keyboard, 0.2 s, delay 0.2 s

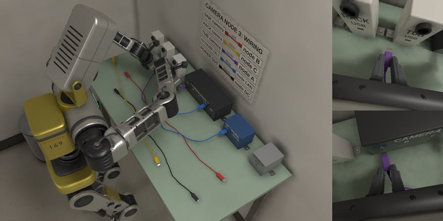R 68 1165 1089, 39 89 23, 51 -1 -86, 15. L -22 1169 1222, 50 81 29, 51 0 -86, 15. Base. Camera 1222, 0 78 63, 100 -1 0

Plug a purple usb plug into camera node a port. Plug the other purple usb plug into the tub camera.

R> d5 w4 x15 L> x15
